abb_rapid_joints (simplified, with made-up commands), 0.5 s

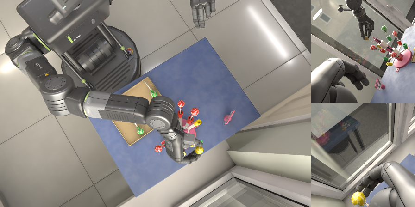R joints 136 -1 -112 41 -82 72 -52, 758 -2 1056, 50 55 -67, 40 -83 -39, 20, tips 15 28 124, 24 63 126, 6 63 125, -10 43 56, -22 42 50. L joints 152 88 -93 121 108 -63 -8, 445 307 1061, 48 -9 -87, -62 66 -41, 33, tips 15 -23 124, 24 -71 126, 6 -71 125, -10 -40 66, -21 -39 60. Torso joints 126. Camera 667 -87 1899, -13 10 -99, 67 74 -1
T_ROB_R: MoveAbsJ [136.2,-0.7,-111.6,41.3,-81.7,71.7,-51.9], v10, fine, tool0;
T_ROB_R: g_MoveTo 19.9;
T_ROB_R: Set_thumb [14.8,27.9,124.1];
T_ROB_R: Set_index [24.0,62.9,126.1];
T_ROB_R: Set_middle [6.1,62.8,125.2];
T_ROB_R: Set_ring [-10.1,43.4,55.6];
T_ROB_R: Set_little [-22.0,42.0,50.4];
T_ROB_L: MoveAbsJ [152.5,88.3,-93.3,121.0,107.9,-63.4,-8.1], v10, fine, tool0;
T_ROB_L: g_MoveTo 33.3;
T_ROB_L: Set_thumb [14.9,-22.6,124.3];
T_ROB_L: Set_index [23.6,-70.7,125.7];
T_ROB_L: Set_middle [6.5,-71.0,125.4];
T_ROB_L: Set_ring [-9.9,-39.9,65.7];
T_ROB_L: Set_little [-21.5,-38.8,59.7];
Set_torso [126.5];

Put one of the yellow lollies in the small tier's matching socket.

T_ROB_R: MoveAbsJ [136.1,-0.5,-111.8,42.2,-82.0,71.3,-51.2], v10, fine, tool0;
T_ROB_R: g_MoveTo 5.3;
T_ROB_R: Set_thumb [17.9,40.9,121.1];
T_ROB_R: Set_index [23.0,52.9,123.1];
T_ROB_R: Set_middle [5.9,58.3,123.1];
T_ROB_R: Set_ring [-10.2,43.6,55.5];
T_ROB_R: Set_little [-21.3,41.1,51.1];
T_ROB_L: MoveAbsJ [152.4,88.4,-93.4,121.0,107.9,-63.3,-8.2], v10, fine, tool0;
T_ROB_L: g_MoveTo 33.4;
T_ROB_L: Set_thumb [15.0,-22.2,124.3];
T_ROB_L: Set_index [23.6,-70.8,125.7];
T_ROB_L: Set_middle [6.5,-71.1,125.4];
T_ROB_L: Set_ring [-10.0,-40.6,64.8];
T_ROB_L: Set_little [-21.1,-39.2,59.4];
